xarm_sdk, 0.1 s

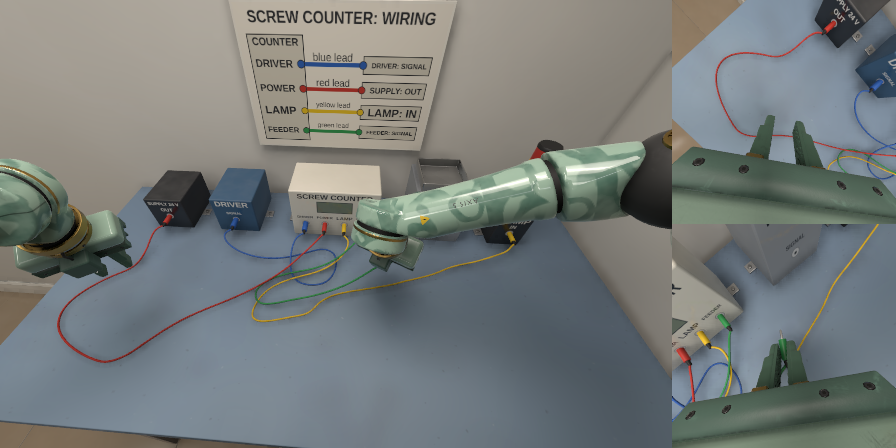R 513 -90 97, 43 -23 -87, -47 -88 1, 10. L 406 406 169, 28 19 -94, 57 -83 0, 27. Base. Head 4 46. Camera 153 6 559, 69 4 -72, 6 -100 0
right.set_servo_cartesian([513.5, -90.0, 97.2, 179.6, -29.2, -27.8])
right.set_gripper_position(75)
left.set_servo_cartesian([406.0, 406.3, 169.4, -179.8, -19.8, 34.3])
left.set_gripper_position(207)
base.move(0.0, 0.0, 0.0)
head.move(3.7, 46.0)

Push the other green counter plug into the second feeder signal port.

right.set_servo_cartesian([553.4, -120.6, 90.4, 179.9, -29.3, -13.2])
right.set_gripper_position(0)
left.set_servo_cartesian([405.9, 406.3, 169.5, -179.7, -19.8, 34.3])
